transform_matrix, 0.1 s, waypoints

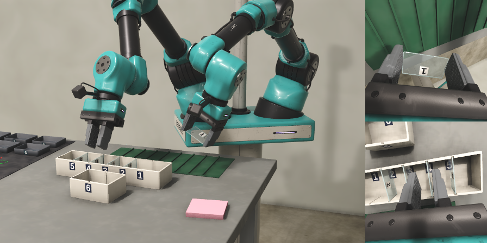R 695 -554 81, 43 -27 -86, -53 -85 0, 22. L 615 -287 70, -23 -34 -91, -68 -61 40, 69. Camera 1993 -559 445, -96 16 -24, 17 99 0
right matrix: 0.731 -0.528 0.432 0.695 -0.456 -0.850 -0.266 -0.554 0.507 -0.003 -0.862 0.081; gripper: 0.022
left matrix: 0.697 -0.680 -0.228 0.615 -0.711 -0.613 -0.345 -0.287 0.095 0.403 -0.911 0.070; gripper: 0.069

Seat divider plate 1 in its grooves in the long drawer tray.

right matrix: 0.681 -0.518 0.518 0.679 -0.451 -0.853 -0.261 -0.503 0.577 -0.056 -0.815 0.101
left matrix: 0.921 -0.020 -0.390 0.633 -0.250 -0.798 -0.549 -0.289 -0.300 0.603 -0.740 0.097; gripper: 0.064
